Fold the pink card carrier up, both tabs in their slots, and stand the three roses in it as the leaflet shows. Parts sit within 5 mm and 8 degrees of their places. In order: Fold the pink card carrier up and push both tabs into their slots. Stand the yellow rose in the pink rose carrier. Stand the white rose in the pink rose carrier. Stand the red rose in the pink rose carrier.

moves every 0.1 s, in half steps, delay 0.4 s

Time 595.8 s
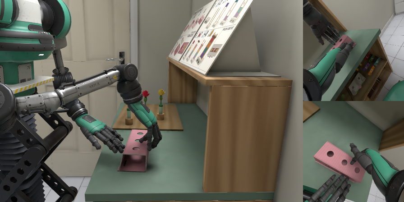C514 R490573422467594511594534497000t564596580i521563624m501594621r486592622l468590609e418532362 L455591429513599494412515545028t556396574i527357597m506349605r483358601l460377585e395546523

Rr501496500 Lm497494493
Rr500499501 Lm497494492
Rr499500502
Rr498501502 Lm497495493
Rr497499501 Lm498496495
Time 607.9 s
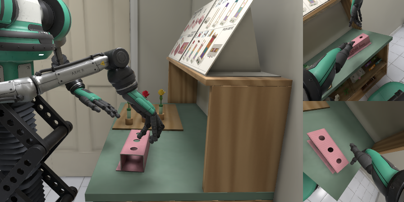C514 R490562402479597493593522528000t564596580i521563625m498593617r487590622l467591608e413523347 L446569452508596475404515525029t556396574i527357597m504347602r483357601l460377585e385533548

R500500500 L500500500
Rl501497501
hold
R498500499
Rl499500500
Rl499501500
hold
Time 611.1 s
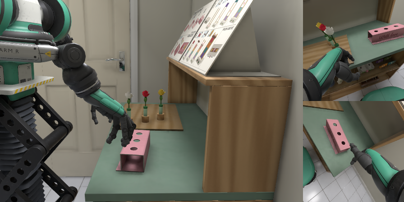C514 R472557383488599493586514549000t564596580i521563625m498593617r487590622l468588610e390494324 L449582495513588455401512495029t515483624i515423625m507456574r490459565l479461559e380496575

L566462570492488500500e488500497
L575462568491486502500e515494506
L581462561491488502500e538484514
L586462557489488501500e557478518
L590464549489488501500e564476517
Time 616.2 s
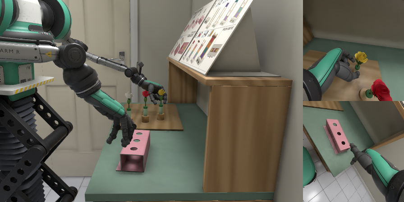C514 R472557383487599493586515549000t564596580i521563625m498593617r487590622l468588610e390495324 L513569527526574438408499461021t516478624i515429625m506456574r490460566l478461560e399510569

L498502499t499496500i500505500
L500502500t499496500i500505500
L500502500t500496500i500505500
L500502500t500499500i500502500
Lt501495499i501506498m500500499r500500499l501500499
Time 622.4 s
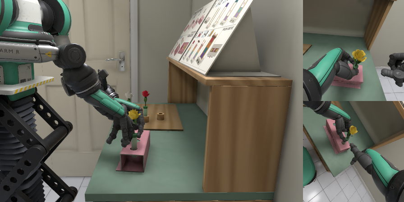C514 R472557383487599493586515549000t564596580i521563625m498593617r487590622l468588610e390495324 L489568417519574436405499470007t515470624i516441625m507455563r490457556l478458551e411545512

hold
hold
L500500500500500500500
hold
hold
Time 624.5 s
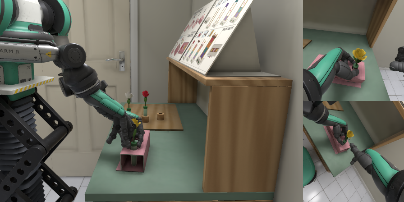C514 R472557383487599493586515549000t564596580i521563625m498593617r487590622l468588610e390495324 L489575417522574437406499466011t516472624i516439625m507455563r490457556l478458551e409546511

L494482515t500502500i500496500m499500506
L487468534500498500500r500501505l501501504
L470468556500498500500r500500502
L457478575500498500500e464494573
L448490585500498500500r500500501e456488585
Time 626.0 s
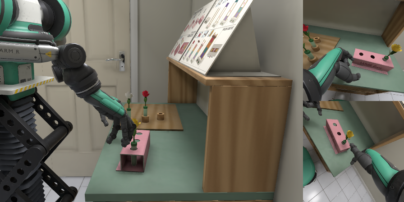C514 R472557383487599493586515549000t564596580i521563625m498593617r487590622l468588610e390495324 L466571456527574439409499459032t515486624i515421625m506456574r490460566l479461559e386534548

L481500601e524382563
L491496595500496500500e552378554
L499492589e589372539
L505490564e596396520
L508492533
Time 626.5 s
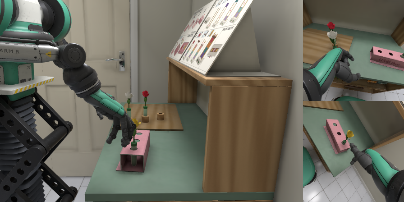C514 R472557383487599493586515549000t564596580i521563625m498593617r487590622l468588610e390495324 L457572483529574440410499456032t515486624i515421625m506456574r490460566l479461559e381508569

L507494519
R498498499 L504494516e518480501
L506494516e503486503
Re502500501 L506494514e489492501
L505494512e487496503
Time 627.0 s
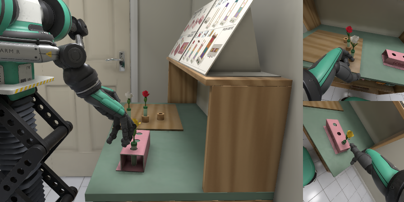C514 R472558383487599493586515549000t564596580i521563625m498593617r487590622l468588610e390495324 L456571501529574439411499455032t515486624i515421625m506456574r490460566l479461559e399480578

L506494510e487496503
Re500498500 L505494512e485494502
L505494512e485494502
L505494512e487496501
L505494512e485494500
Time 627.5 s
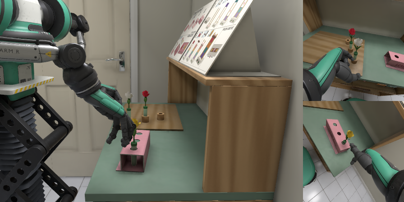C514 R472557383487599493586515549000t564596580i521563625m498593617r487590622l468588610e390495324 L458569505530574440411499455032t515486624i515421625m506456574r490460566l479461559e400476578

L505494514e483492502
L506492516500498500500e481492501
L525478530
L547462542500496500500
L552464537
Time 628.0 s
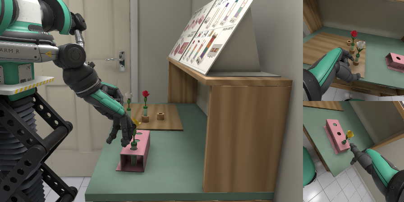C514 R472557383487599493586515549000t564596580i521563625m498593617r487590622l468588610e391494324 L459568508530574440411499454032t515486624i515421625m506456574r490460566l479461559e396474579

L545476518501498498500
L526488505501498498500
hold
hold
hold
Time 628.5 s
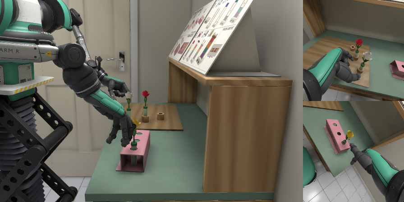C514 R472557383487599493586515549000t564596580i521563625m498593617r487590622l468588610e391494324 L467561516531574441412499452032t515486624i515421625m506456574r490460566l479461559e391468578

hold
L508516486t500495500i500505500
L516530471
L520538466t500495500i501505500
L519536468t500496500i500505500
L516534473t500496500i500505500
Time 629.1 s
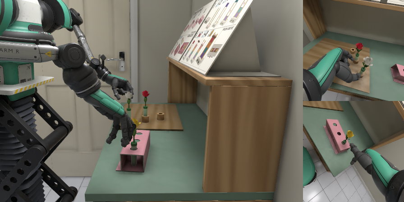C514 R472557383487599493586515549000t564596580i521563625m498593617r487590622l468588610e391494324 L470560517533574441413500451032t515486624i515421625m506456574r490460566l479461559e391469578

L510528478t500496500i500505500
L506516487t500496500i500505500
L502506494t500496500i500505500
L500502500t500496500i500505500
L500502500t500495500i500505500
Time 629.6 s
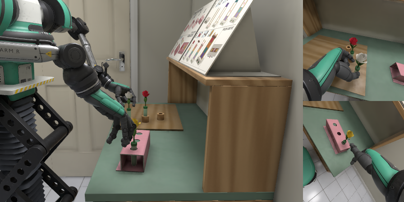C514 R472557383487599493586515549000t564596580i521563625m498593617r487590622l468588610e391494324 L475569509533574441413500451022t515479624i515427625m506456574r490460566l479461559e400481578

Lt500495500i500505500
L500502500t499495500i500505500
L500502500t499496500i500506500
L500502500i500506500
Lt500496499i500504499r500500499
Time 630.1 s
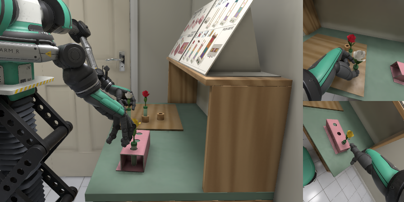C514 R472557383487599493586515549000t564596580i521563625m498593617r487590622l468588610e391494324 L476571507533574441413500451013t516473625i516434626m506456574r490460566l479461559e402484577

Lt501490497i502508497m500500498r500500497l500499498
Lt501484495i502513495m500500497l501500497
Li502513495r500500497l501500497
L500498500t501484495i502515495m500500497r500500497l501500497
L500488500m500500497r500500497
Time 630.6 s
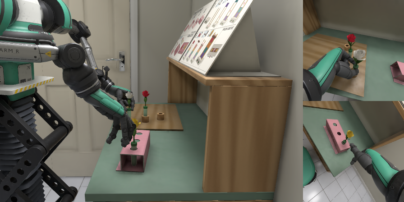C514 R472557383487599493586515549000t564596580i521563625m498593617r487590622l468588610e391494324 L476572507533574441413500451008t515470625i515440626m506456574r490460566l479461559e402485577

L500476500m500500497r500500497l500500498
L500462500m500500497r500500497l500500498
L500454500
L500452500m500500497r500499497l500499498
L500458500
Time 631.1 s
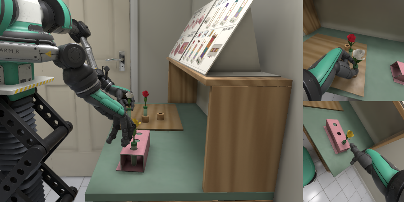C514 R472557383487599493586515549000t564596580i521563625m498593617r487590622l468588610e391494324 L476571507533574441413500451006t515468624i515440626m506456570r490460561l479461555e402484577

L500474500m500500497
Lm500500497r499499499l500499499
hold
hold
L496504476500502500500r500499499l500499499
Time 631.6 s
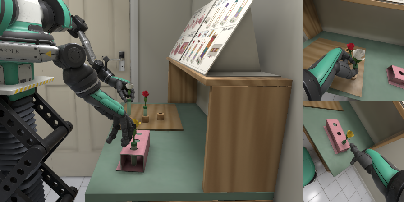C514 R472557383487599493586515549000t564596580i521563625m498593617r487590622l468588610e391494324 L476560507533574442413500451006t515468624i516440626m506455566r491459557l479460552e398477578

L493508450500504500500
L502506424500504500500
L513498406500504500500
L524488399500504500500
L527484400
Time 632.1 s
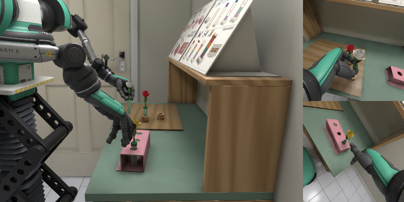C514 R472557383487599493586515549000t564596580i521563625m498593617r487590622l468588610e391494324 L476559506532574441412500452006t515468624i515440626m506455563r490458556l478459551e398477578

L529482400500502500500e572570455
L531480401500504500500e577562446
L531482401e575558438
L527484400500502500500
L525486399500502500500
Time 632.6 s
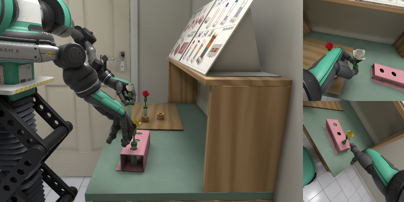C514 R472557383487599493586515549000t564596580i521563625m498593617r487590622l468588610e391494324 L479559482530574440411500455006t515468624i515440626m506455563r490458556l478458550e412496573

L521492400500504500500e560546417
L516498403e554538415
L510504409501502498500e542532420
L504510431501502498500
L500512454500502500500
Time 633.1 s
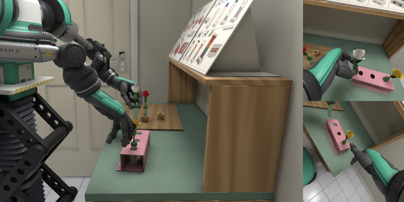C514 R472557383487599493586515549000t564596580i521563625m498593617r487590622l468588610e391494324 L486555457528574439410499457006t515468624i515440626m506455563r490458556l478458550e431512555

L499508479
hold
hold
hold
L500500500
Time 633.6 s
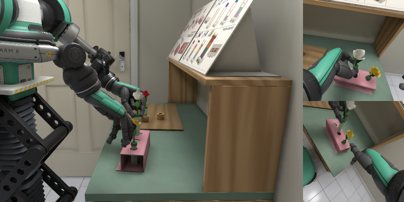C514 R472557383487599493586515549000t564596580i521563625m498593617r487590622l468588610e391494324 L490556434527574439409500459006t515468624i515440626m506455563r490458556l478458550e440520537

hold
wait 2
L497506495502500494500
L496514493503500490500
L497518495502500492500
L499518498501500496500
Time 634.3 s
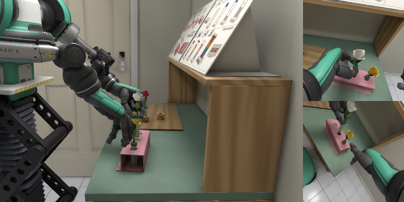C514 R472557383487599493586515549000t564596580i521563625m498593617r487590622l468588610e390494324 L490557433527574439409500460006t515468624i515440626m506455563r490458556l478458550e441520536

L498522499
L498528499
L500536500e497506497
L500542500e495506495
L500540500e493510496
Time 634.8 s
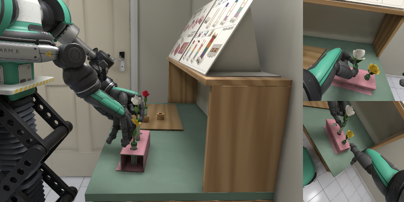C514 R472557383487599493586515549000t564596580i521563625m498593617r487590622l468588610e390494324 L490560432531574440409505460006t515468624i515440626m506455563r490458556l478458550e439522534

L498534499e493510496
L499528502e495508496
L500518500e497504497
L500510500t502485496r500499500
hold
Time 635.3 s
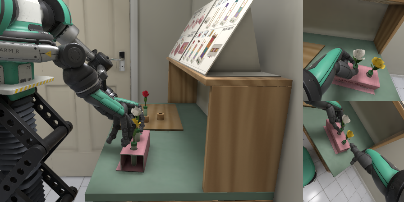C514 R472557383487599493586515549000t564596580i521563625m498593617r487590622l468588610e390494324 L490570432531574440409505460006t515468624i515440626m506455563r490458556l478458550e438525533

L499502502500500500500
hold
hold
L498502499
Lt501489497i502512496
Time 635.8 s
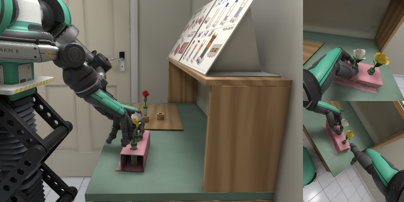C514 R472557383487599493586515549000t564596580i521563625m498593617r487590622l468588610e390494324 L490574432531573440409505460006t516468624i516440626m506455563r490457556l478458550e437526533

L498502499500498500500t500496499i500504499
L500502500500496500500t500501500i500499500
L500502500500494500500t500501500i500499500
Lt500502500i500498500
L499500498500496500500t500502500i500498500
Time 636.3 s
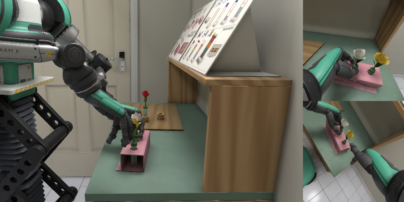C514 R472557383487599493586515549000t564596580i521563625m498593617r487590622l468588610e390494324 L490574432531573440409505460006t516468625i516440626m506455563r490457556l478458550e437526533

L500500500500494500500t500506500i500494500m500500502r500501501l500501501
L500500500500494500500t499510500i499490500m500502504r500501502l501503503
L500500500500494500500t499514500i499486500m500501507r500502506l500501504
L500498500500494500500m500500506r500501504l500501503
L498496501m500500506r500501507l500500506
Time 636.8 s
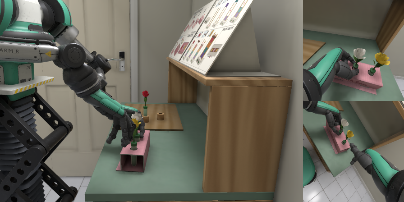C514 R472557383487599493586515549000t564596580i521563625m498593617r487590622l468588610e390494324 L490574432533573441410505456010t516471625i516437626m506455563r490457556l478458550e436527531

L490482514500498500500m500500505
L481468532
L472464557499500502500r500500502e488476559
L466470578499502502500l501500501e478464579
L465480592e465458590
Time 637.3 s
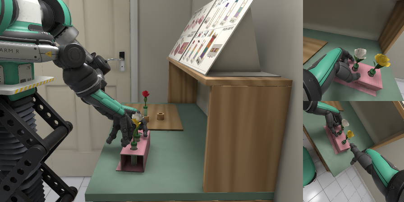C514 R472557383487599493586515549000t564596580i521563625m498593617r487590622l468588610e390494324 L489574432536573442412505452031t515485625i515422626m506456571r490459562l478461555e436528530

L465492596499502502500e456454592
L467498597499504502500e451446590
L471498598e446438585
L475498599499502502500e442430577
L479500600499502502500e438424568
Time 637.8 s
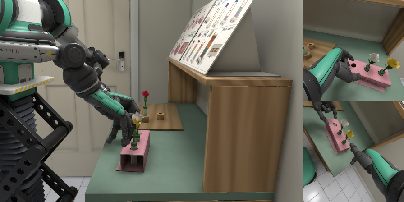C514 R472557383487599493586515549000t564596580i521563625m498593617r487590622l468588610e390494324 L482566448536574442412505452032t515486625i515421626m506457574r490459566l479461559e431521547

L483500601e436420559
L487500602499504502500e436414551
L491498603e439412539
L499496603
L508492602499502502500
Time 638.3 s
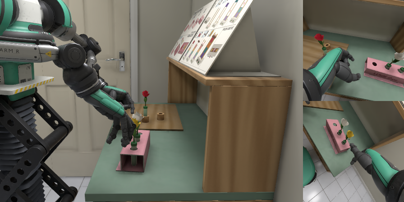C514 R472557383487599493586515549000t564596580i521563625m498593617r487590622l468588610e390494324 L474566475533574441411503454032t515486625i515421626m506457574r490459566l479461560e416504568

L516492600499504502500
L529486597499504502500
L541484592499504502500
L556480582499504502500
L567480566
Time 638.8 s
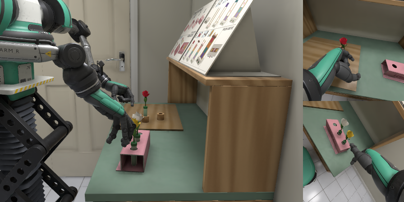C514 R472557383487599493586515549000t564596580i521563625m498593617r487590622l468588610e390494324 L473565502531574440410502456032t515486625i515421626m506457574r490459566l479461560e400482578

L560488539499502502500
L548496515
L526500503500502500500
L509500498
hold
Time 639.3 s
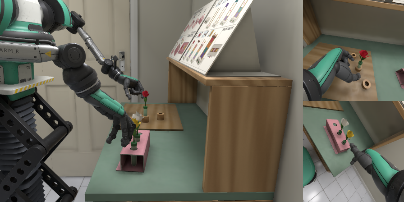C514 R472557383487599493586515549000t564596580i521563625m498593617r487590622l468588610e390494324 L485560525527574439409500459032t515486625i515421626m506457574r490459566l479461560e395472579

hold
hold
L506516487t500497500i500504500
L512530472t500495500i500507500
L514538462t500495500
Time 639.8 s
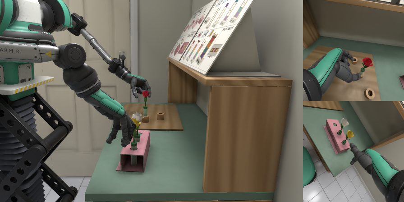C514 R472557383487599493586515549000t564596580i521563625m498593617r487590622l468588610e390494324 L491560527526574438408499461032t515486625i515421626m506457574r490459566l479461560e397475578

L516536465t500495500i500508500
L512532470t500495500i500508500
L508528477t500495500i500508500
L504518486t500495499i501508499
Lt500495499i501508499
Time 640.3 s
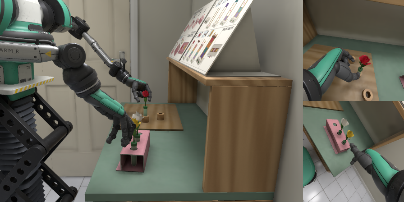C514 R472557383487599493586515549000t564596580i521563625m498593617r487590622l468588610e390494324 L493565522526574438408500461026t515482625i515427626m506457574r490459566l479461560e401480578

L501500498t500495500i501507500
L501502498i500505500
L500502500t499497500i500505500
Lt500497499i501504498
L500502500t500492498i501509497m500500498r500500498l500500498
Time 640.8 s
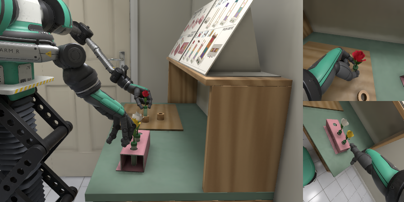C514 R472557383487599493586515549000t564596580i521563625m498593617r487590622l468588610e390494324 L496571517526574438408500461013t515475624i516438625m506457574r490459566l479461560e405487576

Lt501486496i502513495m500500497r500500497
L500502500t501485496i502513495l500500497
Lt501485496i502514495m500500497r500500497
Lm500500497r500500497l501500498
Lm500500497l501499498
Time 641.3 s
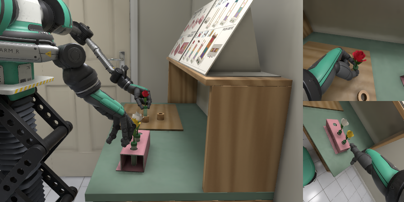C514 R472557383487599493586515549000t564596580i521563625m498593617r487590622l468588610e390494324 L496572517526574438408500461008t515473624i516443625m506457574r490459566l479461559e406487576

L500500500m500500497r500500497l501499498
L498490499
L498478499m500500497r500500497l500500498
L500462500
L502452501m500500497r499499497l500500498
L502452501
